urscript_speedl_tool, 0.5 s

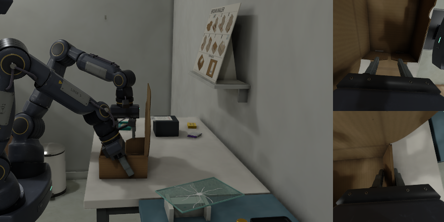R -112 469 1152, 48 88 5, 10 0 -99, 28. L -153 415 1377, 2 100 0, -100 2 -7, 54. Base. Camera 496, 1 22 98, 100 -3 0

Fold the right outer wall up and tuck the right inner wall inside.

speedl(in_tool([-0.004, 0.014, 0.007, -0.01, 0.00, 0.01]), a=5) # right
rq_move(233) # right
speedl(in_tool([-0.001, 0.000, 0.000, 0.00, 0.00, 0.00]), a=5) # left
rq_move(127) # left
set_base([0.000, 0.000, 0.000])
